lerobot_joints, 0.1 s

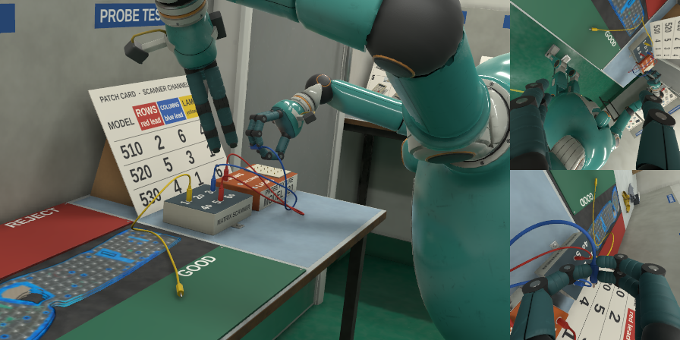R joints 61 47 -30 80 107 -66 -44, 582 -92 167, 14 85 -51, 28 46 84, 5, tips 0 -12 129, 12 9 130, -12 10 130. L joints 82 128 -60 102 -30 91 -40, 307 421 365, 10 -56 -82, 71 -53 45, 126, tips 0 75 145, 12 -74 147, -12 -74 147. Torso joints 461. Base. Camera -291 1177 542, 55 -79 -27, -81 -58 8
{"right_j1.pos": 60.9, "right_j2.pos": 46.6, "right_j3.pos": -29.6, "right_j4.pos": 79.5, "right_j5.pos": 106.9, "right_j6.pos": -66.2, "right_j7.pos": -44.1, "right_grip.pos": 4, "right_thumb_x.pos": 0.0, "right_thumb_y.pos": -12.5, "right_thumb_z.pos": 128.7, "right_index_x.pos": 11.5, "right_index_y.pos": 9.2, "right_index_z.pos": 130.4, "right_middle_x.pos": -11.5, "right_middle_y.pos": 9.6, "right_middle_z.pos": 130.3, "left_j1.pos": 81.6, "left_j2.pos": 128.2, "left_j3.pos": -60.2, "left_j4.pos": 102.0, "left_j5.pos": -29.5, "left_j6.pos": 90.6, "left_j7.pos": -39.9, "left_grip.pos": 100, "left_thumb_x.pos": 0.0, "left_thumb_y.pos": 75.1, "left_thumb_z.pos": 145.4, "left_index_x.pos": 11.5, "left_index_y.pos": -74.0, "left_index_z.pos": 146.6, "left_middle_x.pos": -11.5, "left_middle_y.pos": -74.0, "left_middle_z.pos": 146.6, "t1.pos": 460.7, "forward.pos": 0.0, "left.pos": 0.0, "turn_left.pos": 0.0}

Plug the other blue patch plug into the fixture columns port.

{"right_j1.pos": 58.5, "right_j2.pos": 46.0, "right_j3.pos": -27.1, "right_j4.pos": 76.6, "right_j5.pos": 110.8, "right_j6.pos": -62.5, "right_j7.pos": -33.4, "right_grip.pos": 0, "right_thumb_x.pos": 0.0, "right_thumb_y.pos": -4.7, "right_thumb_z.pos": 124.5, "right_index_x.pos": 11.5, "right_index_y.pos": 3.0, "right_index_z.pos": 126.8, "right_middle_x.pos": -11.5, "right_middle_y.pos": 3.4, "right_middle_z.pos": 127.0, "left_j1.pos": 81.6, "left_j2.pos": 128.3, "left_j3.pos": -60.1, "left_j4.pos": 102.0, "left_j5.pos": -29.5, "left_j6.pos": 90.7, "left_j7.pos": -39.9, "left_grip.pos": 100, "left_thumb_x.pos": 0.0, "left_thumb_y.pos": 75.1, "left_thumb_z.pos": 145.4, "left_index_x.pos": 11.5, "left_index_y.pos": -74.0, "left_index_z.pos": 146.6, "left_middle_x.pos": -11.5, "left_middle_y.pos": -74.0, "left_middle_z.pos": 146.6, "t1.pos": 459.9, "forward.pos": -0.1, "left.pos": 0.0, "turn_left.pos": 0.0}
